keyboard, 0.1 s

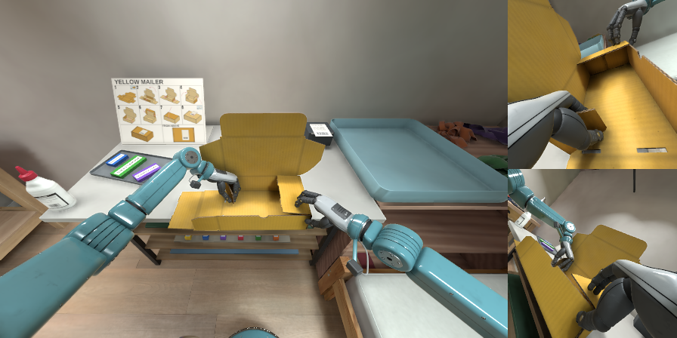R 152 444 296, -43 80 42, -44 -59 67, 42, tips 15 18 124, 21 74 125, 4 76 125. L -84 513 403, 14 96 -24, -89 2 -46, 0, tips 16 -38 124, 21 -51 126, 5 -51 123. Base. Head 0 42. Camera 1429, 0 67 74, 100 0 0

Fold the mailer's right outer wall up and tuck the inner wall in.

R> f5 w1 k2 q2 l4 x1
